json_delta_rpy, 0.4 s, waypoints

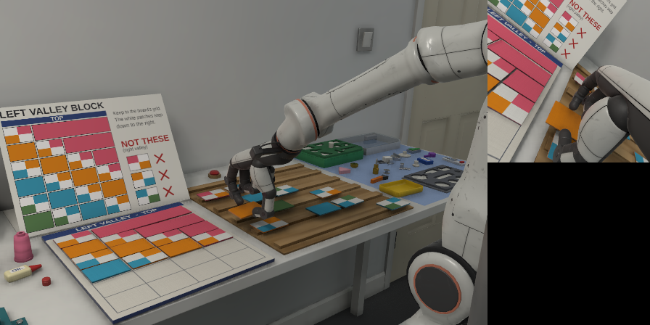R 549 17 46, 10 -2 -99, 99 -1 10, 26, tips 23 33 155, 24 97 157, 9 63 92, -14 60 82, -31 58 74. Base. Camera -243 666 479, 75 -60 -30, -62 -78 2

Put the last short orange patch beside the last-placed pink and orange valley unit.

{"arm": {"position": {"x": -42.6, "y": 83.4, "z": -11.4}, "rotation": {"roll": 0.6, "pitch": -1.1, "yaw": 0.3}, "grip": 0.08, "thumb": {"thumb_x": 0.1, "thumb_y": 5.0, "thumb_z": -1.5}, "index": {"index_x": 0.9, "index_y": -5.7, "index_z": -1.8}, "middle": {"middle_x": 0.0, "middle_y": 0.1, "middle_z": 0.0}, "ring": {"ring_x": -0.2, "ring_y": 0.3, "ring_z": -0.3}, "little": {"little_x": 0.8, "little_y": -0.3, "little_z": -0.2}}}
